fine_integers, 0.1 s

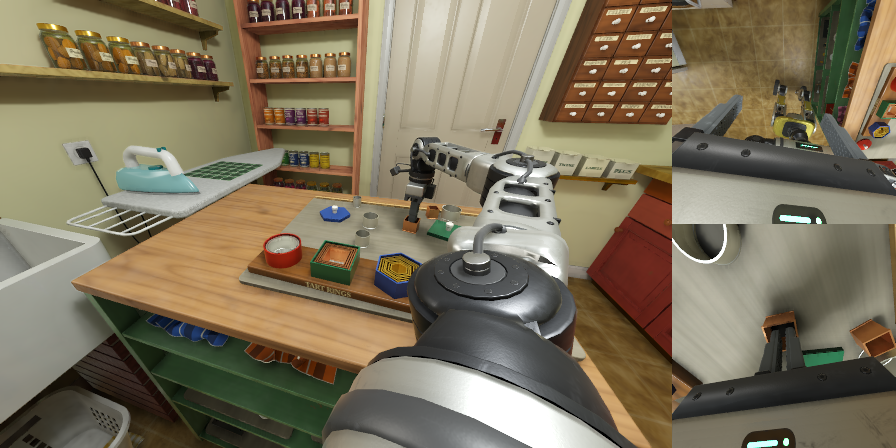R 197 -736 53, 0 2 -100, -2 -100 -2, 8. L 366 169 456, 0 0 -100, 0 -100 0, 110. Base. Head -59 30. Camera 86 -78 385, 44 -75 -49, -86 -51 0
19688,-73640,5326,-31243,273,0,760,36606,16941,45589,31401,25,31,11000,0,0,0,-10340,5170

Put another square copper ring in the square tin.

19687,-73640,4326,-31244,277,-2,1960,36608,16948,45588,31401,24,32,11000,-1,-3,-2,-10326,5166
